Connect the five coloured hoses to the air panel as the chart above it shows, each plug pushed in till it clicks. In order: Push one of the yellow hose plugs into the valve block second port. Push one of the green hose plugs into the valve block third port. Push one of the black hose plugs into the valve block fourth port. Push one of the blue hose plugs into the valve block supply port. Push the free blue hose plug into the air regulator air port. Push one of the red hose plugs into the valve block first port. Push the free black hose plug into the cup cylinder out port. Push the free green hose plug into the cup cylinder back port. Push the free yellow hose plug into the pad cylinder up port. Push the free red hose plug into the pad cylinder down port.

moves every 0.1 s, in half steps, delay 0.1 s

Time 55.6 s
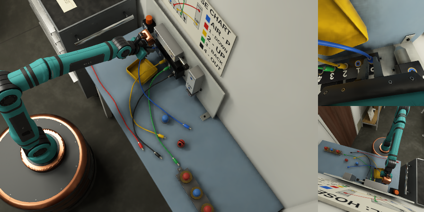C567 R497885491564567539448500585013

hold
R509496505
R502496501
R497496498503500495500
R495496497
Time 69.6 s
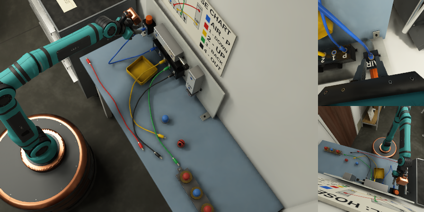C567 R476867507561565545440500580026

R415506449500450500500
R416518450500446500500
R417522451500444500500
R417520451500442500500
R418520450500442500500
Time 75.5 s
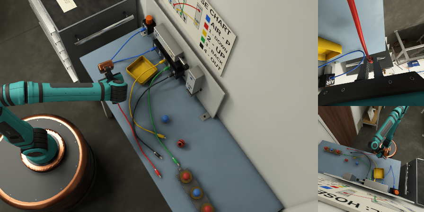C567 R446876448472566570407499464013

R609466568501556498500
R599472571501558498500
R591478567500558498500
R583484562502558498500
R576490555502556498500
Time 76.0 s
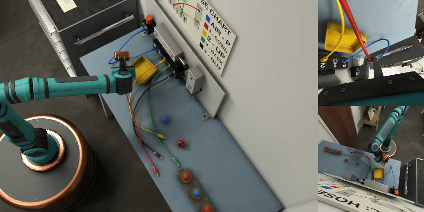C567 R465872461499566575400499499013

R567498547502556498500
R561506540500556498500
R555512533500558498500
R548518527500558498500
R543522521501558498500
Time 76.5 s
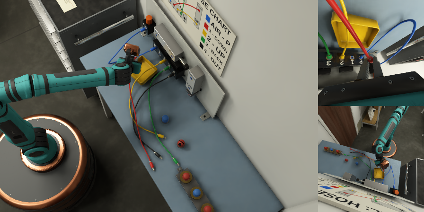C567 R477873468526566571406499534013

R538524518501556497500
R535526515501556497500
R534530513499556498500
R535532513500556500500
R538534514500556500500
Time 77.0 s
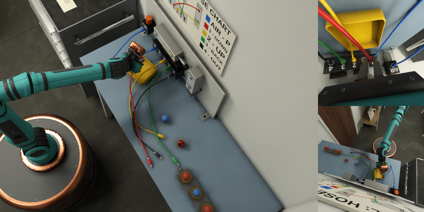C567 R485879471549566557424500566013

R543534519502552499500
R552530527500544497500
R559526535501532496500
R556518535501520498500
R544510528501510498500
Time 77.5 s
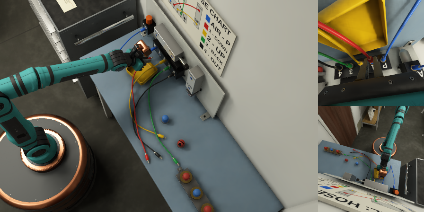C567 R495885476563566541445500583013

R527502518
hold
hold
hold
hold
R498496499
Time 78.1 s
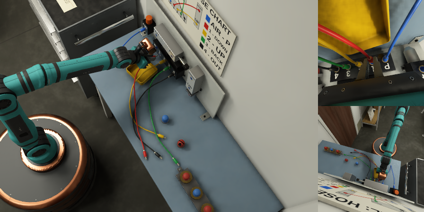C567 R498885478564566541446500584013

hold
R500496500
R507496504
R515496510
R522496514
R525496516
R527498517
R527498517
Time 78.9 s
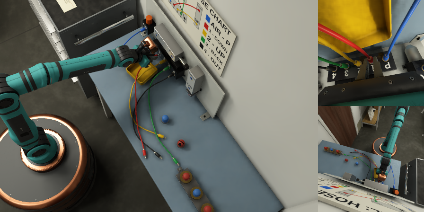C567 R501885480563566540446500584013

R527496517
R524496515
R522498514
R515498510
R508496505
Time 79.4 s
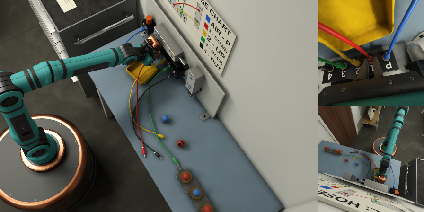C567 R504885481562567540446500584013

R502496501
R498496499
R495496497
hold
R495496497
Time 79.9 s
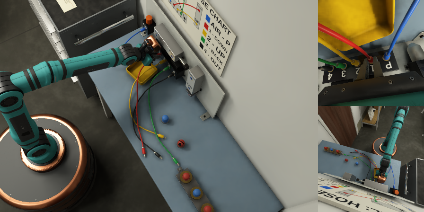C567 R504885481563566540446500584013

hold
hold
R495496497500500500513
hold
hold
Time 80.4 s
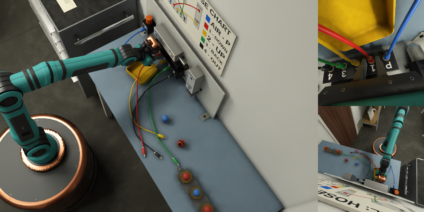C567 R504885481564566541446500584026

hold
R496494500
R485480493
R473462478500502500500
R463448446500510500500
R461442412500520500500
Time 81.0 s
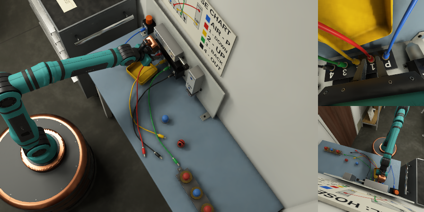C567 R502883480564566540447500585026

R468454377500532500500
R479468353500542500500
R488482337500548500500
R491488330498550499500
R491490327498550499500
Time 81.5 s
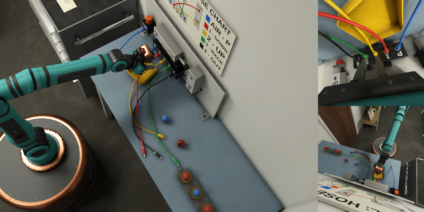C567 R497876456571566526466499594026

R491488327498552499500
R490490328498552500500
R490488327498552500500
R488490327498552500500
R487488327498552500500
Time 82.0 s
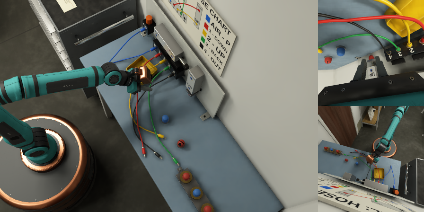C567 R495874424575566502498499600026

R488488328500552500500
R487488327498552500500
R487488326498552500500
R486490327498552500500
R485496336498554501500
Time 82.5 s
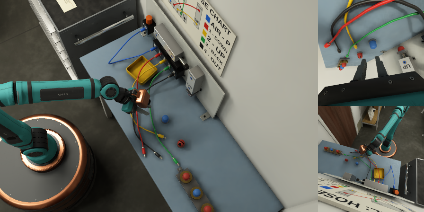C567 R493872392572566478530499595026

R485502348498554501500
R486512382497550499500
R488518416497544499500
R493520453497532499500
R496518476500524500500
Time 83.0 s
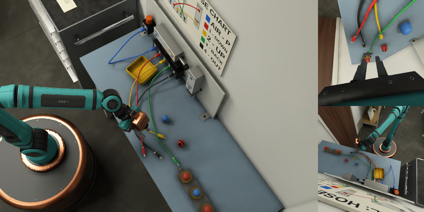C567 R491874368561566456558500581026

R497512490
hold
R496500498
hold
hold
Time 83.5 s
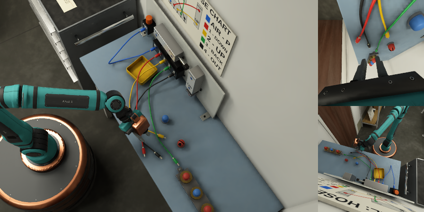C567 R491876366558566451565500576026

R506508492
R517522480
R534544466
R546562453
R556576445
R557580441500502500500
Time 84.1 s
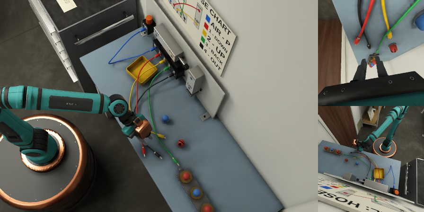C567 R496883361557566451565500576026

R550576447
R537568458
R525552474
R511538485
R505520493499500498500
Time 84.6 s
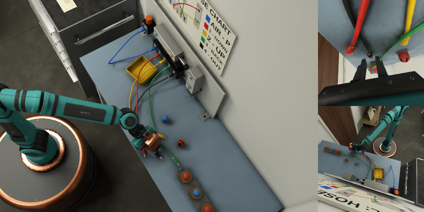C567 R505897352557566451565500576026

hold
hold
hold
R498498501
R498498501500500500474
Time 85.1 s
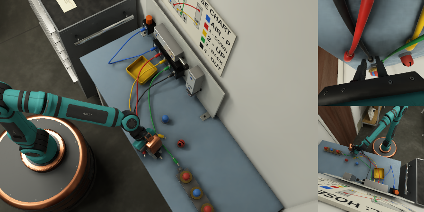C567 R505899352557566451565500576026

hold
hold
hold
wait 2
R500476500
R507454502500502500500
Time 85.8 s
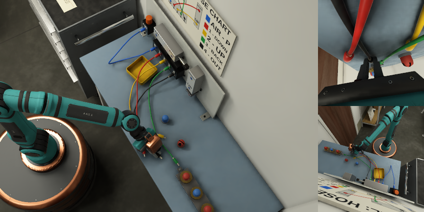C567 R505899352557566451565500576013

R535430504500506500500
R567418511500512500500
R596416522500514500500
R607416538
R589412568499500499500
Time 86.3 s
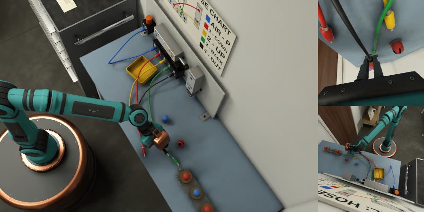C567 R518885354554566447570500571013

R561410597499484499500
R527410622499470499500
R501414637501460499500
R482420643502454499500
R470424646502450499500
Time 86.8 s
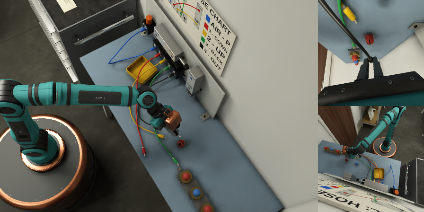C567 R525869376562566456557501582013

R462426648502448499500
R455428649502448499500
R451432649502448499500
R448434651502448499500
R446440651502448499500
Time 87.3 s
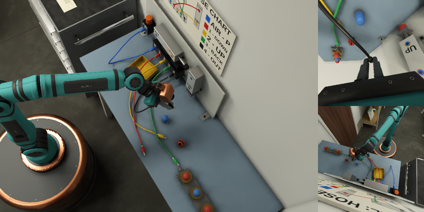C567 R517856404573565479528500596013

R444444653500448500500
R442452654500448500500
R437458655502450500500
R433468654502450500500
R429476655502452500500
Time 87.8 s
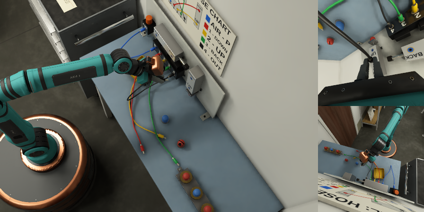C567 R507848432576565503496501600013

R425488653502454500500
R422498653502456500500
R420508651502458500500
R420514648502458500500
R428522646502458501500
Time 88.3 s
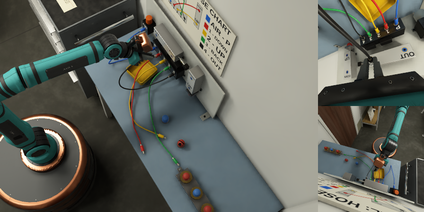C567 R493847461572565524468501595013

R442526641502458501500
R479530619502464501500
R516530591502472501500
R537522560502482501500
R539512536
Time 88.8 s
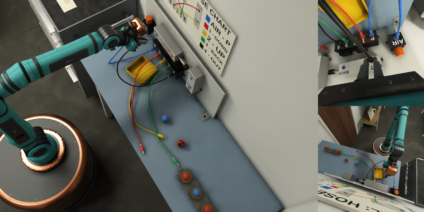C567 R490852483565565539449500586013

R526504518500496500500
hold
hold
hold
hold
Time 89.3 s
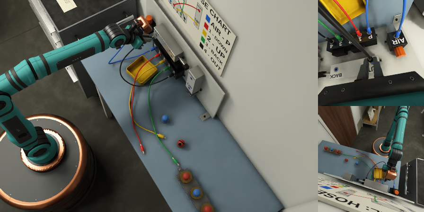C567 R493853485564566540447500585013

R506498506
R514498511
R521498515
R525498516
R525498516
R527498517
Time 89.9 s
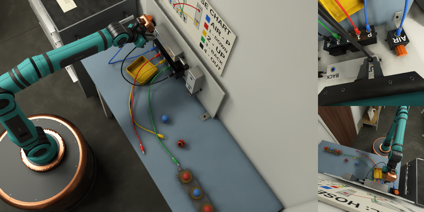C567 R497853487564566540447500585013

R527498517
R525498516
hold
hold
R507498507
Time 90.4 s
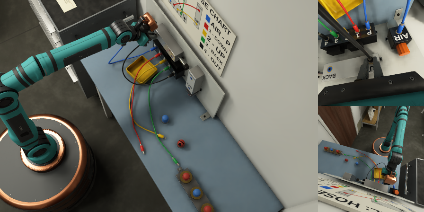C567 R499853489563567539447500585013

R501498503
R496498500
R494498499
R492498497
hold
hold
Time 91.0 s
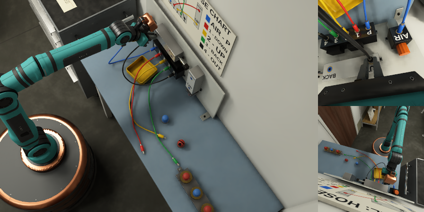C567 R499853489564566540447500585013

hold
R494496499500498500513
hold
hold
hold
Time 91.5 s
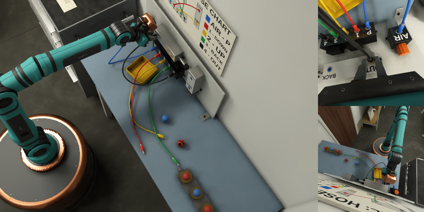C567 R499853489564565540447500585026

R492490495
R481474488
R473460464500506500500
R472454428500516500500
R485468392500526500500
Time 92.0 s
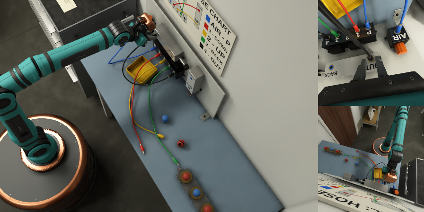C567 R496850486564565540447500585026

R504490362500536500500
R519508346500544500500
R529518338500548500500
R533520333500550500500
R533518331500550500500
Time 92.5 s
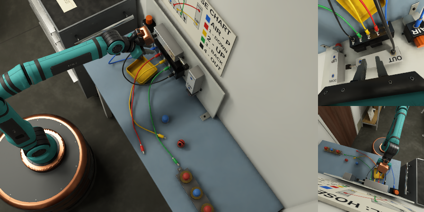C567 R498849461572565523469500595026

R532512330498552499500
R531508331498552500500
R532506331498552500500
R531504330498552500500
R532506329498552500500
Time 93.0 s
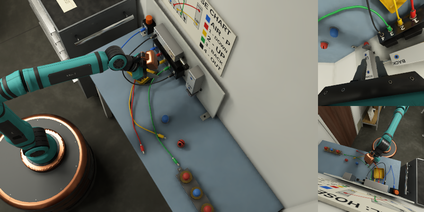C567 R504852429575566500501499600026

R531512330498552500500
R530522332498552500500
R527534335498550500500
R526548339498548499500
R525560345497548499500
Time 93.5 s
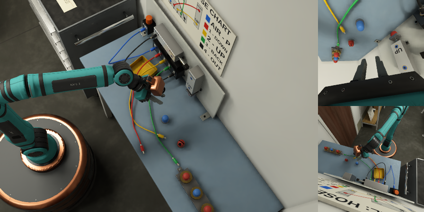C567 R510855398571566475533499594026

R522572350497546499500
R523582356500544500500
R520588363500544500500
R518594370500546500500
R513588392497546499500
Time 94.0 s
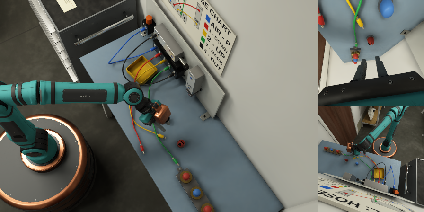C567 R515870370561566456559499581026

R506576420497544500500
R502558451497538500500
R499540473499528501500
R497522489500518500500
R497510495500510500500
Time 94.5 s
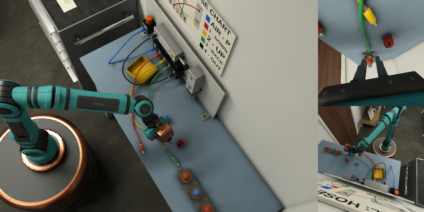C567 R517883358548566442577500564026

hold
hold
hold
hold
R507508488
R517520475
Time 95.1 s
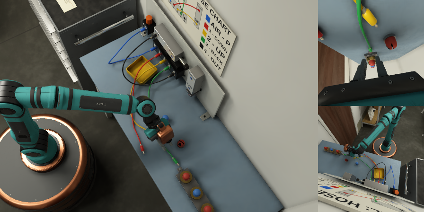C567 R517884357547566441579500562026

R534538453500502500500
R544552441
R545560439
R539560447
R525550464
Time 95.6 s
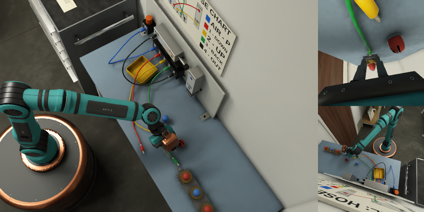C567 R524892348546566440579500561026

R513536477
R505522491
R500510497
hold
hold
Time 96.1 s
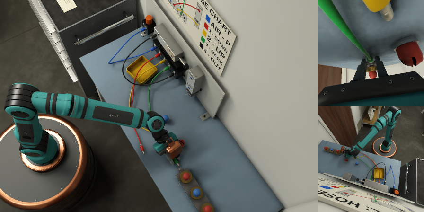C567 R526899345546566440579500561026

hold
R498498499500502500474
hold
hold
R497496500
hold
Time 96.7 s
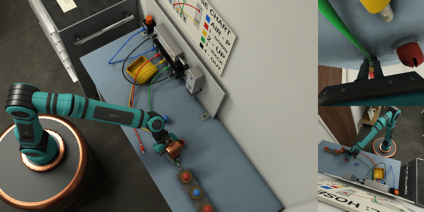C567 R526899344545566440580500560013

hold
R498478503500498500500
R497456508500496500500
R493426525500486500500
R488404549501476498500
R484394572500462497500
